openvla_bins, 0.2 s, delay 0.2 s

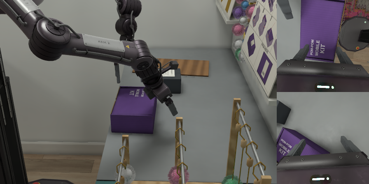R 99 39 1387, 36 58 73, 48 56 -68, 109. L -32 -50 1509, 7 97 24, -99 5 10, 83. Base. Camera 767, -2 -90 -44

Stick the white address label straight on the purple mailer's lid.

120 125 128 115 116 116 109 130 115 155 132 139 93 81 128 128 128
